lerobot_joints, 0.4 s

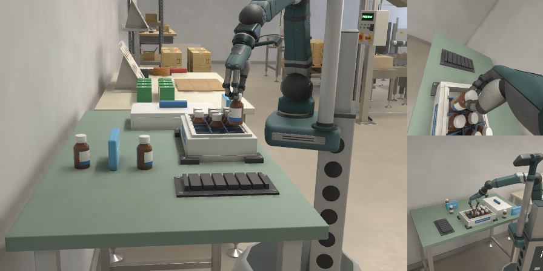R joints -76 5 104 34 0, 173 517 173, 0 0 -100, 24 97 0, 21, tips 14 27 124, 22 63 126, 4 63 125. Torso joints 492. Base. Camera -110 1777 393, 28 -93 -26, -96 -29 2
{"j1.pos": -76.0, "j2.pos": 5.1, "j3.pos": 103.7, "j4.pos": 34.2, "j5.pos": 0.1, "grip.pos": 21, "thumb_x.pos": 14.4, "thumb_y.pos": 27.5, "thumb_z.pos": 124.3, "index_x.pos": 21.7, "index_y.pos": 63.3, "index_z.pos": 125.7, "middle_x.pos": 4.3, "middle_y.pos": 62.7, "middle_z.pos": 125.4, "t1.pos": 491.9, "forward.pos": 0.0, "left.pos": 0.0, "turn_left.pos": 0.0}

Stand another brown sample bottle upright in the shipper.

{"j1.pos": -75.8, "j2.pos": 5.2, "j3.pos": 106.9, "j4.pos": 29.4, "j5.pos": 1.0, "grip.pos": 6, "thumb_x.pos": 16.1, "thumb_y.pos": 39.6, "thumb_z.pos": 121.2, "index_x.pos": 21.0, "index_y.pos": 53.7, "index_z.pos": 122.9, "middle_x.pos": 4.5, "middle_y.pos": 59.0, "middle_z.pos": 124.1, "t1.pos": 491.9, "forward.pos": 0.0, "left.pos": 0.0, "turn_left.pos": 0.0}
